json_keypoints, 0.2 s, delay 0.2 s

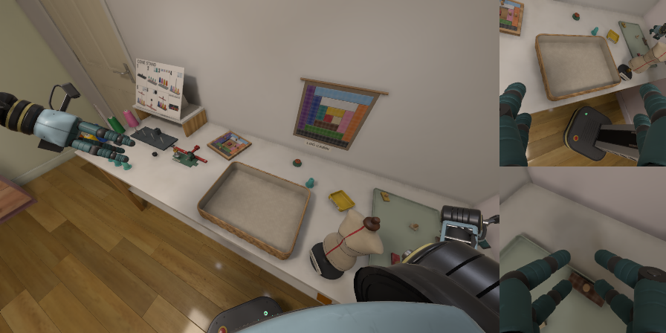R 112 -809 107, -17 -71 -69, -97 24 -1, 24, tips 19 -20 131, 19 20 131, -19 20 131, -19 -20 131. L 523 174 435, 2 -74 -68, -82 -40 41, 112, tips 19 66 131, 19 -66 131, -19 -66 131, -19 66 131. Base. Camera 129 -26 699, 65 -21 -73, -31 -95 0
{"right": {"points": [132.6, -723.8, 189.0, 132.9, -814.0, 106.8, 90.7, -803.4, 106.6], "thumb": [18.6, -19.9, 130.8], "index": [18.6, 19.8, 130.5], "middle": [-18.6, 20.3, 130.8], "ring": [-18.6, -19.8, 130.7]}, "left": {"points": [520.1, 262.6, 515.7, 468.4, 148.1, 461.4, 576.8, 200.3, 407.8], "thumb": [18.6, 66.1, 131.0], "index": [18.6, -66.1, 131.0], "middle": [-18.6, -66.1, 131.0], "ring": [-18.6, 66.2, 131.0]}, "base": [0.0, 0.0, 0.000]}

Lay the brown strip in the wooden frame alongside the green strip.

{"right": {"points": [131.7, -730.9, 143.0, 125.4, -820.7, 60.7, 84.1, -807.1, 60.6], "index": [18.6, 19.9, 130.5], "ring": [-18.6, -20.0, 130.9]}, "left": {"points": [520.2, 262.6, 515.7, 468.4, 148.1, 461.4, 576.9, 200.2, 407.9]}}
